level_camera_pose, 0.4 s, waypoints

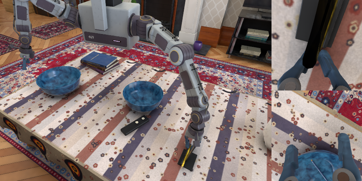R -691 560 996, -30 95 -7, -23 0 97, 72. L 265 725 514, -9 98 -15, -87 0 49, 5. Base. Camera 746, 0 61 80, 100 -1 0
R327640499470595493477500597072 L566681379491598485413500549005 B500500500

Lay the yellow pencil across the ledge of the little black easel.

L566681379491598485413500549019
